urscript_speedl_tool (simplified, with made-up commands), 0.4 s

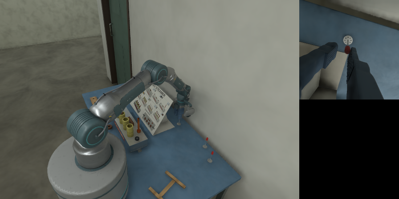R 232 923 1029, 0 100 0, 45 0 -89, 26. Base. Camera 1009, 1 60 80, 100 -1 0

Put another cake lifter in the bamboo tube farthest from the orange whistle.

speedl(in_tool([0.000, 0.000, 0.000, 0.02, 0.00, 0.00]), a=5)
rq_move(252)
set_base([0.000, 0.000, 0.000])
